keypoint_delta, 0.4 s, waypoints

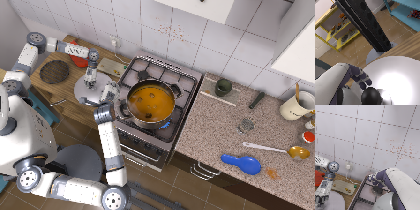R -224 892 506, -37 84 41, 39 -26 88, 96, tips 15 -12 123, 21 106 124, 4 106 125, -13 107 122, -28 104 102. L -417 1243 788, 0 100 0, 30 0 95, 48, tips 15 -15 124, 24 -78 126, 6 -78 125, -10 -42 62, -21 -40 57. Base. Camera 1326, 4 89 45, 100 -5 0

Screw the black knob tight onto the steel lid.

R499501500500500500500500500t500500500r500500500 L500500500443500487558500513t500500500i500500500m500500500r500500503l500500502 B500500500
